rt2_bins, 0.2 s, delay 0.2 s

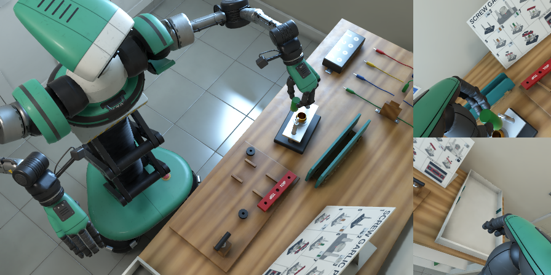R 457 -299 1168, 0 0 -100, 100 0 0, 96, tips 15 -12 123, 21 106 124, 4 106 125, -13 107 122, -28 104 102. L 517 407 1124, 1 1 -100, -100 0 -1, 18, tips 14 -26 124, 24 -59 126, 6 -58 125, -10 -43 56, -22 -42 51. Base. Camera 935 -289 2223, -39 32 -86, 65 76 -2

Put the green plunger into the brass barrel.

0 128 128 128 128 128 128 0 128 128 128 128 128 128 128 128 128 128 128 128 128 128 128 128 137 100 128 128 128 247 128 128 127 128 128 128 128 128 128 128 128 128 128 128 128 128 128 128
